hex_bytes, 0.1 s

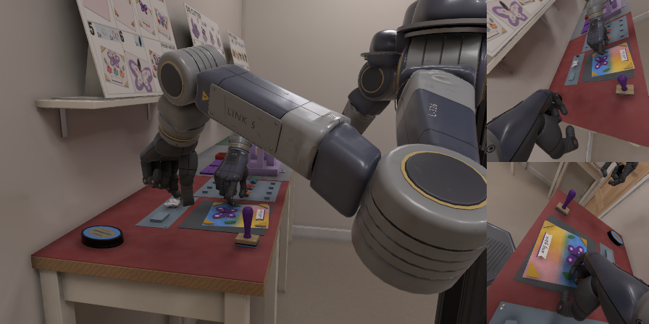R -12 313 913, 6 99 12, -40 14 -91, 18, tips 17 24 107, 17 71 108, 7 43 74, -10 40 66, -21 39 59. L -104 195 559, 0 100 0, 49 0 -87, 12, tips 18 -28 107, 17 -67 108, 6 -43 74, -10 -40 66, -22 -39 59. Base. Camera 1144, 0 22 98, 100 -1 0

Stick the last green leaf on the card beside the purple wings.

7E17507A27E38047D3C558008008008057E57FF800800800800800800800800800800800800800800800DEC800800800800800800800800800800800800800800800800800800
